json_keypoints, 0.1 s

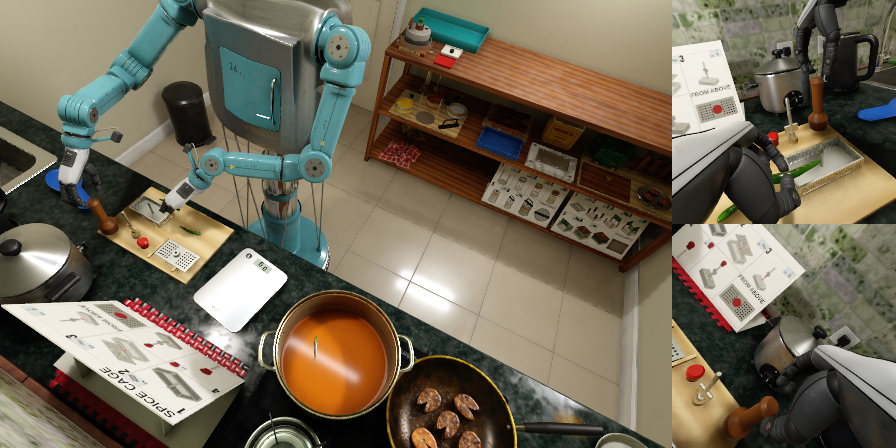R 541 -237 1026, 0 0 -100, 98 19 0, 43, tips 15 18 124, 23 76 125, 7 76 125. L 405 -109 928, 1 -52 -86, -100 -2 0, 0, tips 18 -35 106, 19 -55 108, 7 -45 64. Base. Camera 828 612 1841, -55 -23 -80, -49 87 9
{"right": {"points": [540.8, -237.1, 1145.8, 510.2, -243.0, 1025.7, 572.2, -231.2, 1025.9], "thumb": [15.1, 17.9, 124.2], "index": [23.4, 75.9, 124.9], "middle": [6.8, 76.1, 125.4]}, "left": {"points": [404.3, -47.2, 1030.3, 395.1, -109.2, 927.6, 415.4, -108.8, 927.5], "thumb": [17.9, -34.6, 106.3], "index": [19.0, -55.0, 108.3], "middle": [6.8, -44.9, 64.5]}, "base": [0.0, 0.0, 0.000]}

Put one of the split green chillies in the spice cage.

{"right": {"points": [541.6, -237.7, 1148.6, 510.4, -243.6, 1028.6, 572.9, -231.7, 1028.6], "thumb": [15.1, 17.4, 124.3], "index": [23.4, 75.7, 124.9], "middle": [6.8, 76.4, 125.4]}, "left": {"points": [434.0, -97.0, 1046.6, 419.9, -142.5, 936.0, 440.2, -143.4, 935.7], "thumb": [18.1, -36.9, 105.1], "index": [19.8, -51.7, 106.3], "middle": [6.8, -44.7, 65.6]}}
